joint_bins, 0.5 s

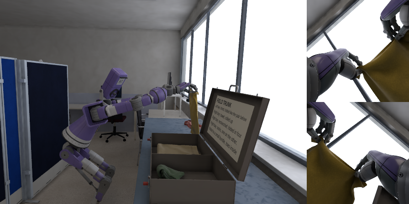R joints 141 12 -81 42 24 -27 53, 855 -79 429, 88 0 -48, 47 18 86, 0, tips 16 47 122, 20 61 127, 2 57 126, -13 51 122. L joints 134 12 -63 43 20 -29 39, 855 97 428, 88 0 -48, -47 17 -86, 0, tips 19 -47 122, 31 -58 125, 4 -56 125, -12 -51 122. Torso joints 285. Base. Camera 475 -1727 543, 2 99 -12, 100 -2 3

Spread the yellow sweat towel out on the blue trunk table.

120 165 127 210 121 82 148 0 128 128 128 128 128 128 128 128 128 128 128 128 106 160 132 208 122 79 142 0 128 128 128 128 128 128 128 128 128 128 128 128 128 128 128 128
